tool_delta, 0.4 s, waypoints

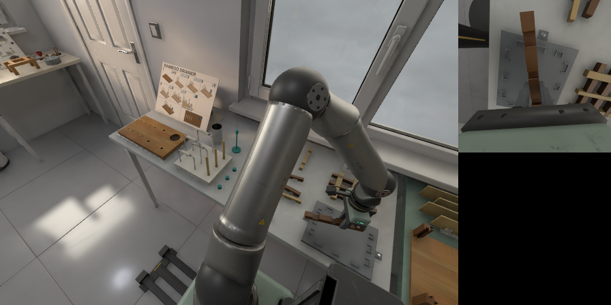R 388 648 319, 0 100 0, 26 0 96, 19. Base. Camera 727, 0 70 71, 100 0 0

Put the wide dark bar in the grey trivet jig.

R458482524500500535481 B500500500
